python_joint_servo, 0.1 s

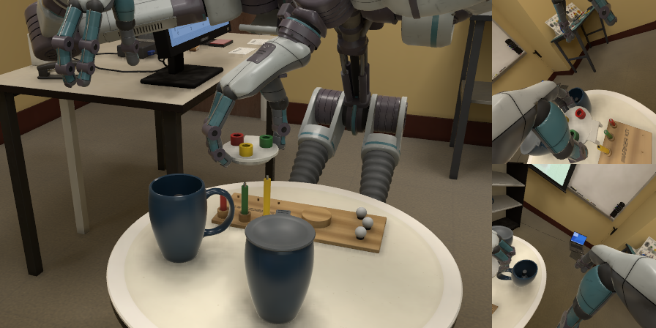R joints 99 58 -36 130 -117 103 -126, 645 -253 280, 0 0 -100, 100 0 0, 119, tips 21 -13 152, 30 130 154, 6 130 155. L joints 151 38 -113 128 68 -52 63, 616 -19 168, -1 2 -100, -79 61 2, 83, tips 22 -7 154, 33 -110 155, 9 -110 154. Torso joints 279. Camera 1346 269 474, -85 -35 -40, -38 93 1
right.servo_j([1.720, 1.011, -0.637, 2.267, -2.039, 1.796, -2.204])
right.gripper.move(0.119)
right.move_thumb(0.021, -0.013, 0.152)
right.move_index(0.030, 0.130, 0.154)
right.move_middle(0.006, 0.130, 0.155)
left.servo_j([2.635, 0.666, -1.979, 2.240, 1.183, -0.902, 1.091])
left.gripper.move(0.083)
left.move_thumb(0.022, -0.007, 0.154)
left.move_index(0.033, -0.110, 0.155)
left.move_middle(0.009, -0.110, 0.154)
torso.move(0.279)

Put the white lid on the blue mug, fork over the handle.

right.servo_j([1.720, 1.011, -0.637, 2.267, -2.039, 1.795, -2.204])
left.servo_j([2.616, 0.653, -1.967, 2.127, 1.404, -0.744, 0.652])
left.gripper.move(0.068)
left.move_thumb(0.023, -0.019, 0.154)
left.move_index(0.033, -0.104, 0.155)
left.move_middle(0.009, -0.104, 0.154)
